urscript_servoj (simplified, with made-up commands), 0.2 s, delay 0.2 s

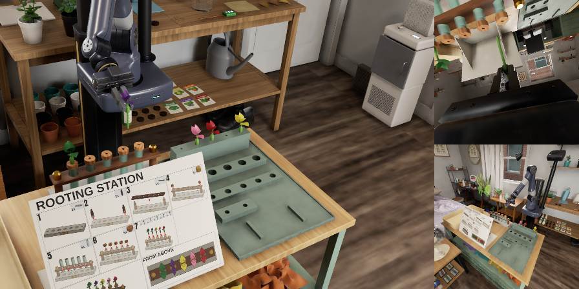R joints 37 20 121 -60 -41 37, 496 -166 244, 93 2 -37, -2 100 1, 11. Torso joints 477. Base. Camera 1667 -667 1019, -67 47 -58, 52 85 8
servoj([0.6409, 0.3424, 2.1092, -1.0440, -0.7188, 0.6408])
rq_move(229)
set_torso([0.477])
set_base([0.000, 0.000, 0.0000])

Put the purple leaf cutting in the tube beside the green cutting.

servoj([0.8034, 0.5114, 1.8565, -1.2877, -0.7832, 0.8109])
rq_move(255)
